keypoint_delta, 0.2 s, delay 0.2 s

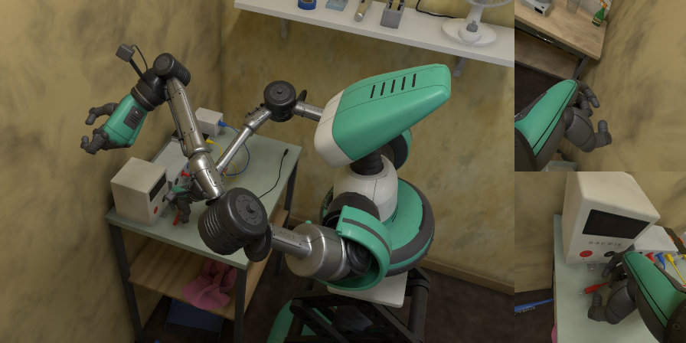R -180 1074 949, -13 98 -13, -59 3 81, 19, tips 17 23 106, 17 71 108, 6 43 74, -10 40 66, -22 40 59. L -318 608 755, -86 46 24, 5 -39 92, 14, tips 17 -27 107, 17 -67 108, 6 -44 74, -10 -40 66, -22 -39 60. Base. Camera 1901, 4 68 73, 100 -6 0

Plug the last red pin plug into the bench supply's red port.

R497530494501500498496500505t500500500i500499500m500500500r500500500l500500499 L500500500500498504500502496t499500500i500500500m500500500l501500500 B500500500
